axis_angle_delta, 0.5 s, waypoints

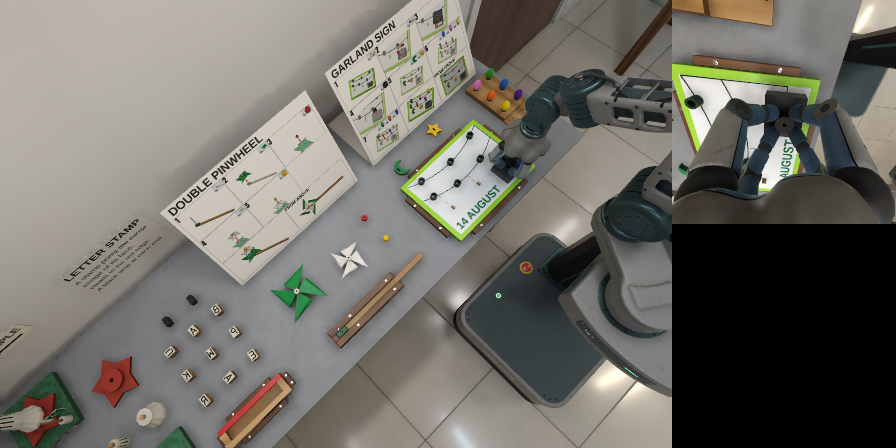R -21 -408 58, 0 0 -100, 61 79 0, 25, tips 0 -22 158, 22 0 158, 0 22 158, -22 0 158. Base. Camera 561 -276 1040, -14 -31 -94, -74 67 -11

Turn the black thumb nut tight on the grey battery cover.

position: 0.0 0.0 0.0; rotation: 0.00 0.00 -1.00 14.0; gripper: 0.6; thumb: 0.0 0.7 -0.4; index: -1.4 0.0 -0.6; middle: 0.0 -1.4 -0.6; ring: 1.0 0.0 -0.5
base: 0.0 0.0 0.0
